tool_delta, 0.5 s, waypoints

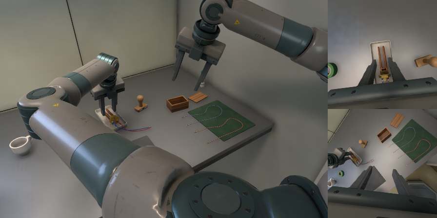R 66 341 646, -22 93 28, 89 31 -33, 70. L -259 561 799, -18 95 25, 82 1 58, 41. Camera 609, -1 57 82, 100 2 0

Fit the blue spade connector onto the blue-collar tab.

R500500500 L508500416500500500500
